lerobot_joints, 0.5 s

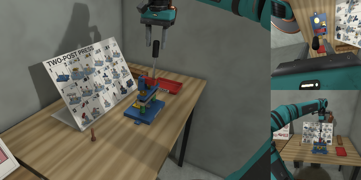R joints 48 -16 101 0 96 57, 339 -311 318, 0 0 -100, 96 -27 0, 49. Camera 245 383 530, 20 -84 -51, -97 -24 1
{"j1.pos": 48.2, "j2.pos": -16.5, "j3.pos": 100.7, "j4.pos": -0.1, "j5.pos": 95.7, "j6.pos": 57.2, "grip.pos": 44}

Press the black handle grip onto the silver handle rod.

{"j1.pos": 48.3, "j2.pos": -14.4, "j3.pos": 90.4, "j4.pos": -0.1, "j5.pos": 104.0, "j6.pos": 57.1, "grip.pos": 54}
